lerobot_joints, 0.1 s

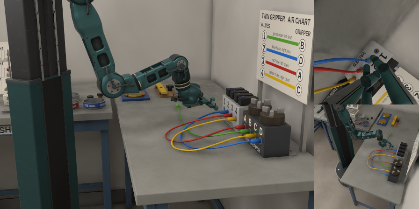R joints -45 10 100 1 -95 -5, 424 359 71, 52 62 -58, 37 45 82, 32, tips 0 35 135, 16 9 162, -16 9 162. Torso joints 722. Base. Camera 909 -1158 526, -41 87 -27, 90 43 -1
{"j1.pos": -44.7, "j2.pos": 9.8, "j3.pos": 100.3, "j4.pos": 1.2, "j5.pos": -95.5, "j6.pos": -5.1, "grip.pos": 21, "thumb_x.pos": 0.0, "thumb_y.pos": 35.3, "thumb_z.pos": 134.9, "index_x.pos": 16.0, "index_y.pos": 9.2, "index_z.pos": 161.6, "middle_x.pos": -16.0, "middle_y.pos": 9.2, "middle_z.pos": 161.6, "t1.pos": 721.7, "forward.pos": 0.0, "left.pos": 0.0, "turn_left.pos": 0.0}

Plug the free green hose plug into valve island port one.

{"j1.pos": -46.5, "j2.pos": 9.2, "j3.pos": 103.7, "j4.pos": 3.1, "j5.pos": -98.6, "j6.pos": -12.2, "grip.pos": 21, "thumb_x.pos": 0.0, "thumb_y.pos": 35.6, "thumb_z.pos": 135.3, "index_x.pos": 15.3, "index_y.pos": 9.0, "index_z.pos": 161.5, "middle_x.pos": -15.3, "middle_y.pos": 8.9, "middle_z.pos": 161.5, "t1.pos": 721.7, "forward.pos": 0.0, "left.pos": 0.0, "turn_left.pos": 0.0}
